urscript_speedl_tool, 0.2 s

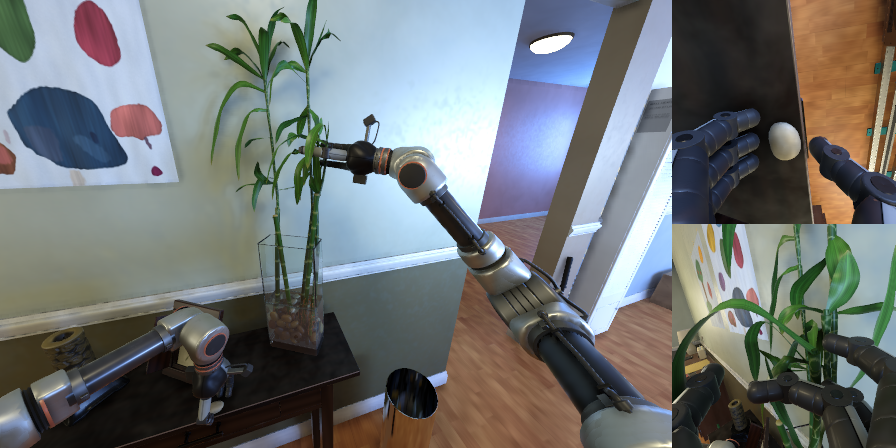R -44 14 582, -93 -10 35, 34 10 94, 27, tips 0 -64 145, 23 41 143, 0 -19 118, -23 39 143. L -314 630 397, -10 99 3, 8 4 -100, 44, tips 0 32 145, 23 -30 147, 0 -30 147, -23 -30 147. Base. Head -16 19. Camera 1409, 0 33 95, 100 0 0

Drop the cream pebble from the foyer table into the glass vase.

speedl(in_tool([-0.003, 0.002, 0.003, 0.00, 0.00, 0.00]), a=5) # right
rq_move(203) # right
set_thumb([0.000, 0.005, 0.000]) # right
set_index([0.000, -0.010, 0.010]) # right
set_middle([0.000, 0.006, 0.003]) # right
set_ring([0.000, -0.006, 0.008]) # right
speedl(in_tool([0.000, 0.000, 0.000, 0.00, 0.00, 0.00]), a=5) # left
rq_move(166) # left
set_thumb([0.000, 0.000, 0.000]) # left
set_index([0.000, 0.000, 0.000]) # left
set_middle([0.000, 0.000, 0.000]) # left
set_ring([0.000, 0.000, 0.000]) # left
set_base([0.000, 0.000, 0.00])
set_head([0.00, 0.00])
